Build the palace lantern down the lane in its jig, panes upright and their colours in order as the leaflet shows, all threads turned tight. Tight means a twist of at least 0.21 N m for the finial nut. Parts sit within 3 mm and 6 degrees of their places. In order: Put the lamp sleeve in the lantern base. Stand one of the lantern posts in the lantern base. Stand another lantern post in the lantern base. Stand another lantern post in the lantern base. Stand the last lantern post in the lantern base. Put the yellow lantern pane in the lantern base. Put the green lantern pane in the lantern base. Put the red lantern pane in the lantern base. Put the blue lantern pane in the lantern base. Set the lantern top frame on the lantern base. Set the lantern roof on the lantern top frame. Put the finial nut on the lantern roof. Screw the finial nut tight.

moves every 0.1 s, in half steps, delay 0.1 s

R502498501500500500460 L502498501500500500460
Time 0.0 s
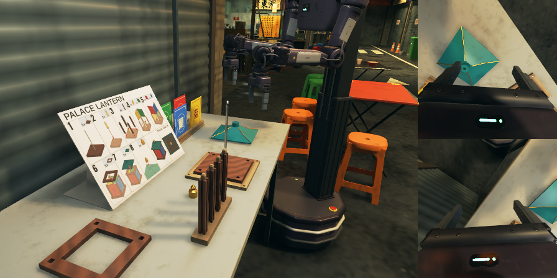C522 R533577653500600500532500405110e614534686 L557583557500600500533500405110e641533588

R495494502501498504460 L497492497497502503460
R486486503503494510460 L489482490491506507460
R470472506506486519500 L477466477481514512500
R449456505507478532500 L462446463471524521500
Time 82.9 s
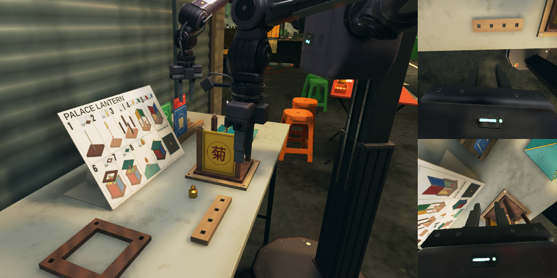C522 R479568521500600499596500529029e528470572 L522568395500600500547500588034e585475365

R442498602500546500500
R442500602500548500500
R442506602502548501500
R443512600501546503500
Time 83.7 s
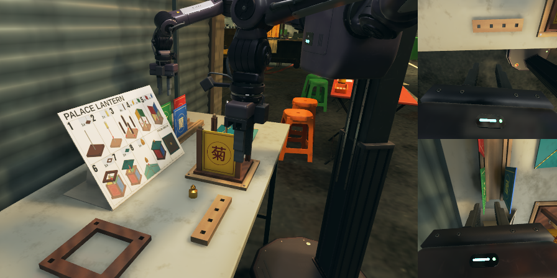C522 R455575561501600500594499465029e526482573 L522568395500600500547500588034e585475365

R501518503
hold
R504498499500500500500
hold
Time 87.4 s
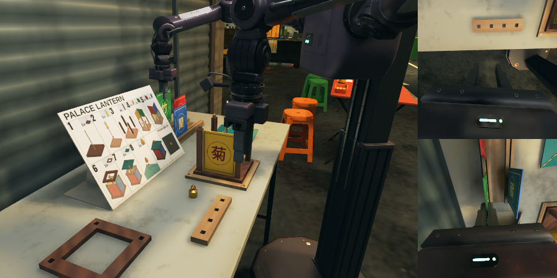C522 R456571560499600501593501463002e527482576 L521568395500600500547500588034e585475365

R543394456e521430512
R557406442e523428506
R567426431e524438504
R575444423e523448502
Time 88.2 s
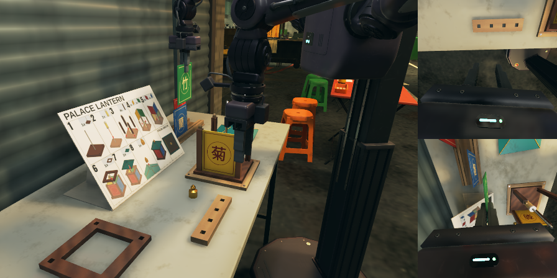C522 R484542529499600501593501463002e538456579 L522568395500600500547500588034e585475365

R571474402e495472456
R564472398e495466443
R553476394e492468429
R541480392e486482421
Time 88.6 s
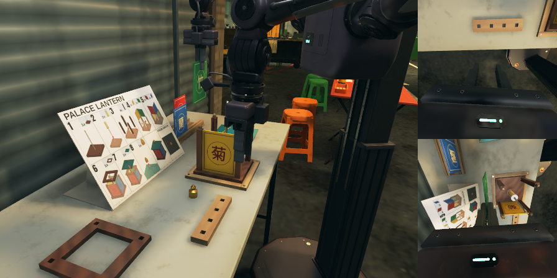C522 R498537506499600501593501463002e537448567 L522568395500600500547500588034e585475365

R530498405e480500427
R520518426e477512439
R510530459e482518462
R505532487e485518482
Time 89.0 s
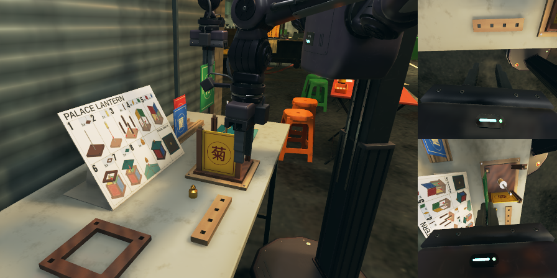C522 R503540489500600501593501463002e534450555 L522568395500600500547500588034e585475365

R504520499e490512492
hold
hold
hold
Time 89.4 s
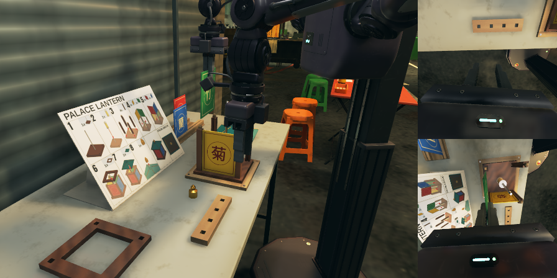C522 R503542488500600501593501463002e533451554 L522568395500600500547500588034e585475365

hold
hold
R500500506
R500498506
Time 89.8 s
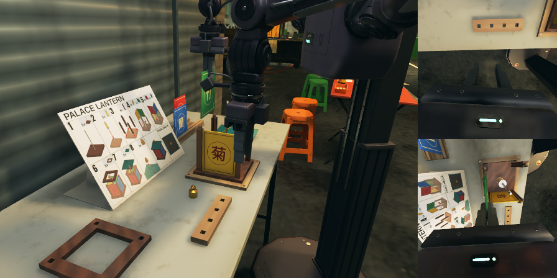C522 R503542488500600501593501463002e533451554 L522568395500600500547500588034e585475365

hold
hold
hold
R503514503
R502530505
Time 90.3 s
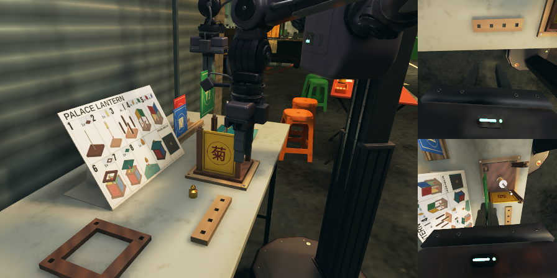C522 R502543488500600501593501463002e532452554 L522568395500600500547500588034e585475365

R502534505
R501528503
R503516503
hold
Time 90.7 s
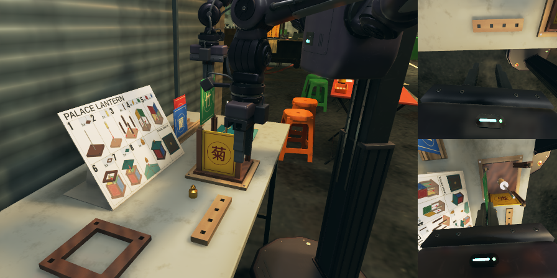C522 R502550489500600501593500463002e530455554 L521568395500600500547500588034e585475365

hold
hold
hold
hold
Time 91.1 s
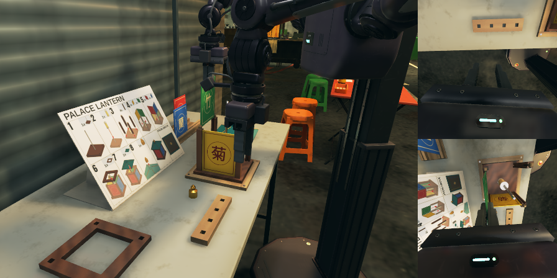C522 R503550489500600501593501463002e530455554 L522568395500600500547500588034e585475365

hold
R504500501
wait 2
R501502503
R501506503
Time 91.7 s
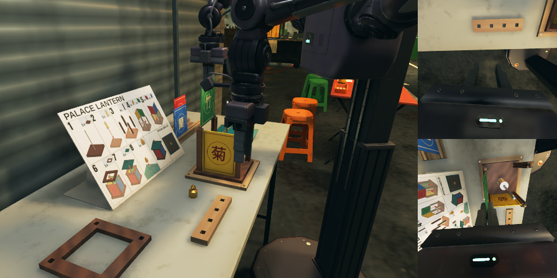C522 R503550489500600501593501463002e530455554 L522568395500600500547500588034e585475365

R503508503
R503508503
hold
hold
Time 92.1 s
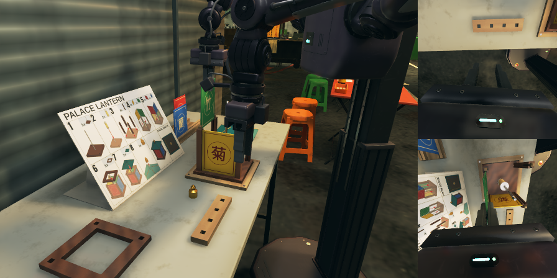C522 R503552489500600501593501463002e530456554 L522568395500600500547500588034e585475365

hold
R501512503
R501528503
R503544503e490520488
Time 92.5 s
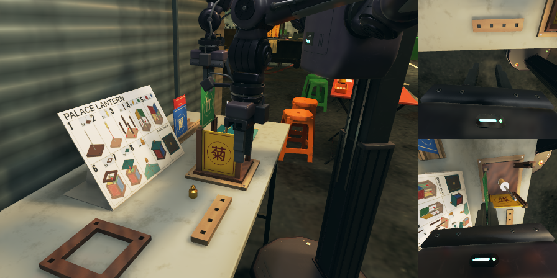C522 R503554489500600501593501463002e529458554 L522568395500600500547500588034e585475365

R503552503
R504556501
R502556501
R501556503
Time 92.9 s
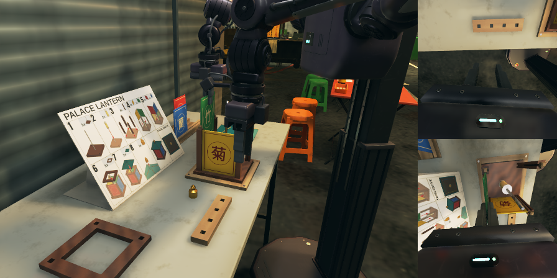C522 R503566489500600501593500463002e526464551 L522568395500600500547500588034e585475365

R501556503
R504556501e489532483
R503556503e490532481
R501548503e491532484
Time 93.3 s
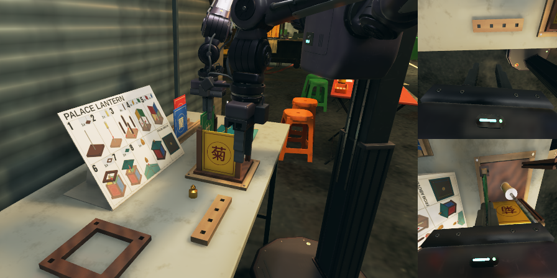C522 R503580489500600501593500463002e523471549 L522568395500600500547500588034e585475365

R503538503e493526489
R501528503e495520490
R501518503
R504508501
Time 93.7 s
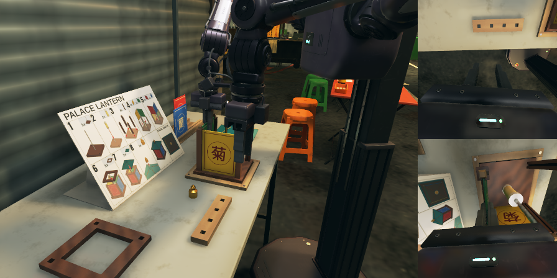C522 R503588489500600501593501463002e522476547 L522568395500600500547500588034e585475365

hold
hold
hold
R501502503499500497524
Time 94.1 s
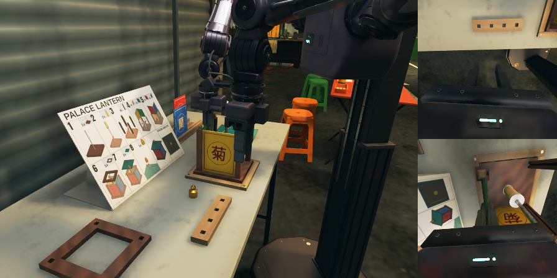C522 R503588489499600501593501463002e522476547 L522568395500600500547500588034e585475365

hold
hold
hold
hold
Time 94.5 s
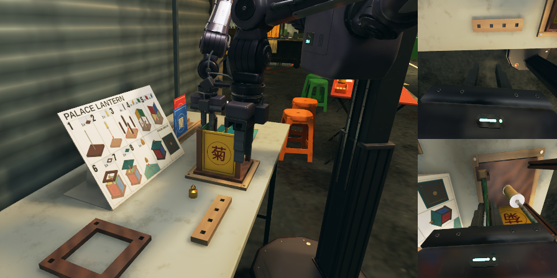C522 R503589489500600501593500463026e522476547 L522568395500600500547500588034e585475365

hold
hold
R503498503
hold
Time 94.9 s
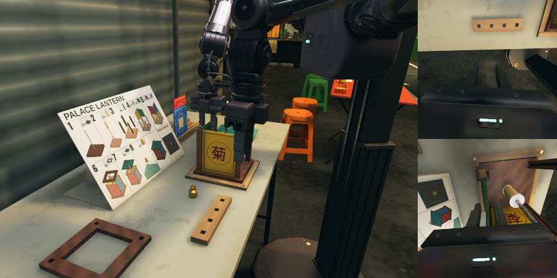C522 R503589489500600500593500463026e522476547 L522568395500600500547500588034e585475365

hold
R501482503
R501462503
R502440505
R499424515500500500503
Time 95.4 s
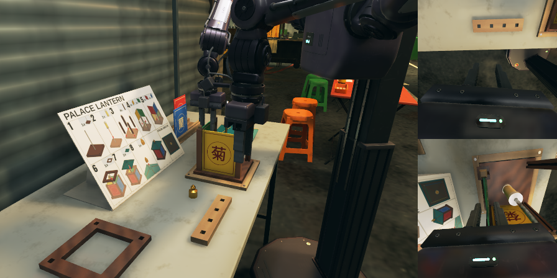C522 R503583489500600500593500463026e523472550 L522568395500600500547500588034e585475365

R491432542e517456536
R481450572e519464554
R472470596e520478569
R468484612500500500500e520500580
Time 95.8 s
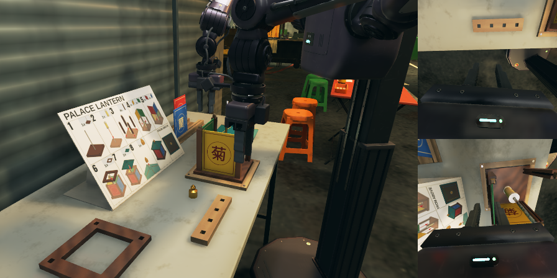C522 R499570500500600500593500463029e528463563 L522568395500600500547500588034e585475365

R467492616e520522586
R468496618e523530585
R467498616
R467498616e526524563
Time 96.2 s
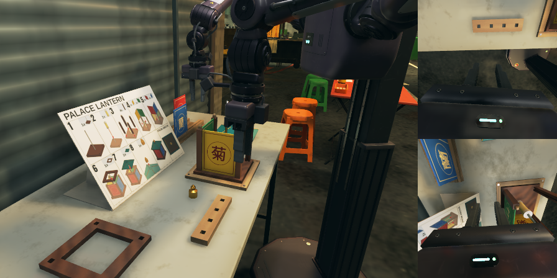C522 R491568526500600500593500463029e534468582 L521568395500600500547500588034e585475365

R467498616
R469500616
R467498616
R467498616
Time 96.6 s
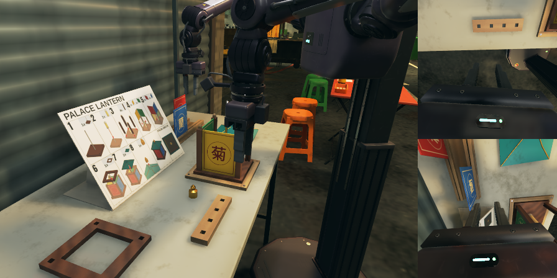C522 R483568552500600500593500463029e540471593 L522568395500600500547500588034e585475365

R467498616e513520522
R467500616e511518517
R468504614e501514504
R468510612e492520497
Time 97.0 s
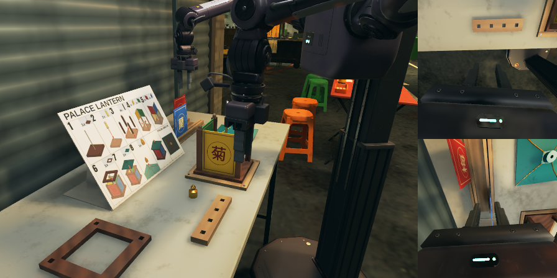C522 R475568578500600500593500463029e543475598 L522568395500600500547500588034e585475365

R473524599e486532493
R478534579e479536486
R486536546501500503500e481532487
R496532518e485526488
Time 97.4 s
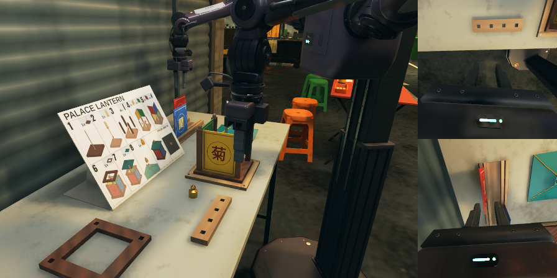C522 R469574598500600500593500463029e540482596 L522568395500600500547500588034e585475365

R501518503
hold
R505498498
hold
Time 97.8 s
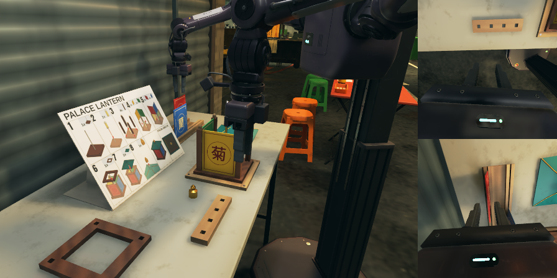C522 R469578599500600500593501463029e540483597 L522568395500600500547500588034e585475365

R503502499
R503512499
R503524497
R503542497
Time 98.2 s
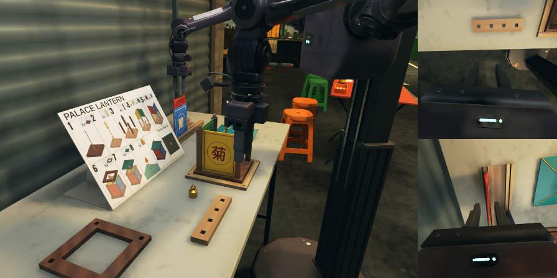C522 R469580599500600500593501463029e540485596 L522568395500600500547500588034e585475365

R503552497e486538484
R503546497e487536489
R503532499
R504514501
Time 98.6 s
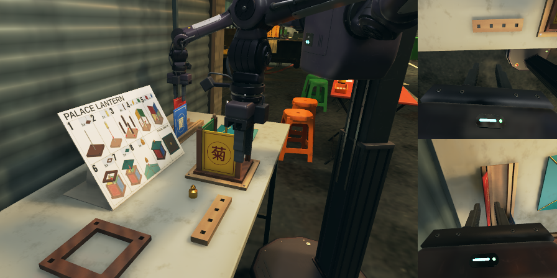C522 R469590598500600500593500463029e538491595 L521568395500600500547500588034e585475365

R504502499
hold
R503498499500500500471
hold
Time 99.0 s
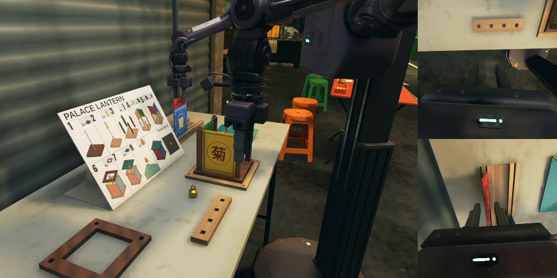C522 R469592598499600500593501463029e538491595 L522568395500600500547500588034e585475365

hold
hold
hold
hold
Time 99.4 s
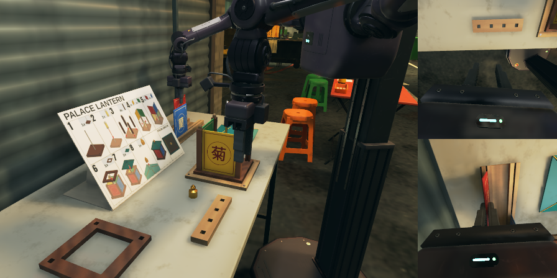C522 R469592598500600500593500463003e538491595 L522568395500600500547500588034e585475365

hold
hold
R500480500
R502460501
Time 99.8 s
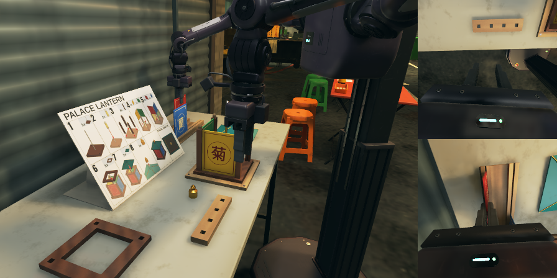C522 R469592598501600500593499463002e538491595 L522568395500600500547500588034e585475365

R503428499
R506402496
R516388485
R525386473
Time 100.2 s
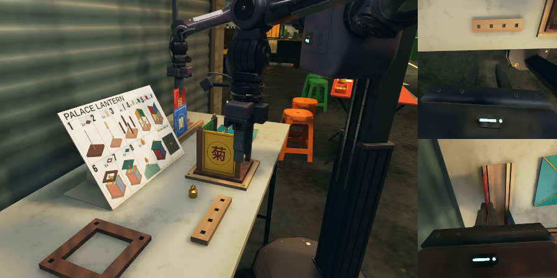C522 R469574598499600500593501463002e543482599 L522568395500600500547500588034e585475365

R536392458e526448511
R548402445e529440508
R560418433e531448509
R569434421e531452507
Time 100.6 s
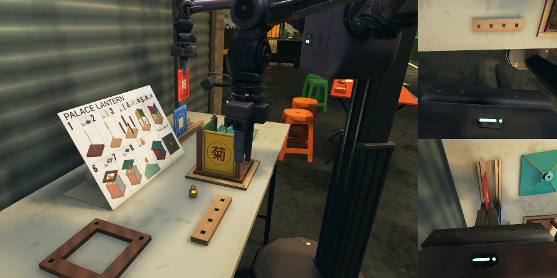C522 R478552587499600501593501463002e551471604 L522568395500600500547500588034e585475365

R575448415e528456504
R579460411e523464500
R579474410e516472497
R581482406e508476495
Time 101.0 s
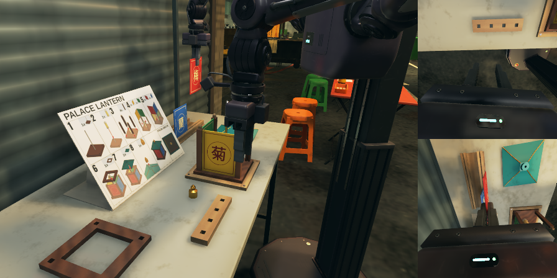C522 R494541568499600501593502463002e558463605 L522568395500600500547500588034e585475365

R579486405e503468486
R577490404e495468479
R576490402e486472474
R575490399e476472466
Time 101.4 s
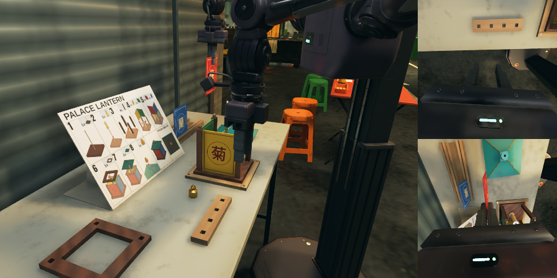C522 R510538547499600501593502463002e558457602 L522568395500600500547500588034e585475365

R571490398e469468455
R565490396e463466444
R560490392e459466432
R555490388e455466418
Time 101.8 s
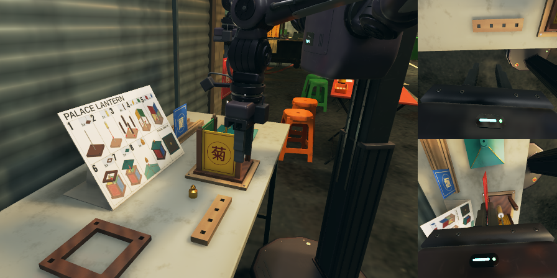C522 R525536525499600501593502463002e551449590 L522568395500600500547500588034e585475365

R546490385e454468405
R534492383e455474395
R522496380e458484387
R514500379e464492383
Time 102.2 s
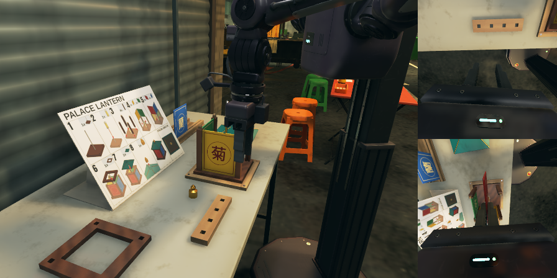C522 R533534499499600501593501463002e542443567 L522568395500600500547500588034e585475365

R509514393e471502392
R508528414
R506534447
R506534479
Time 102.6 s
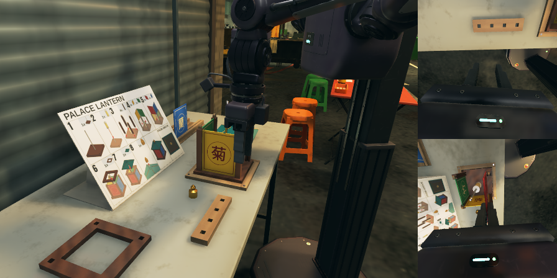C522 R534538477499600501593501463002e537444548 L522568395500600500547500588034e585475365

R503520497
hold
R504500501
hold
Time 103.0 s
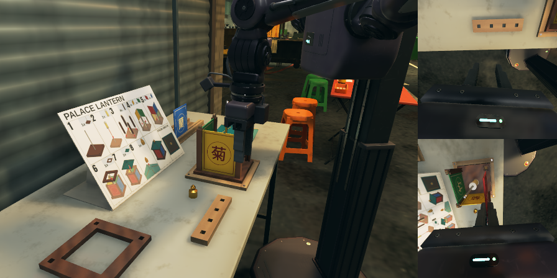C522 R534542476500600500593501463002e536446547 L522568395500600500547500588034e585475365

hold
hold
R502508505
R502516505
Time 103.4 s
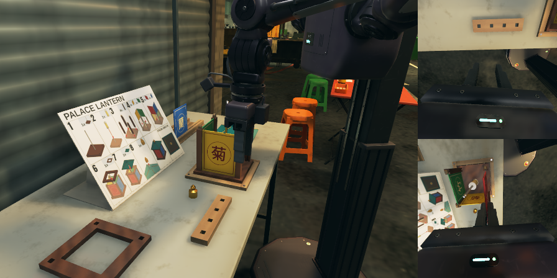C522 R534542476500600500593501463002e535446547 L522568395500600500547500588034e585475365

R502524505
R504526506
R503524503
R504518501
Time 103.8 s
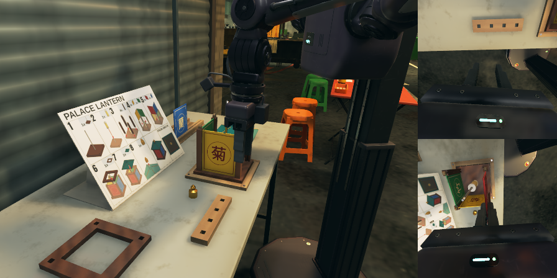C522 R534548476500600501593501463002e533449545 L522568395500600500547500588034e585475365

R501508503
hold
hold
hold
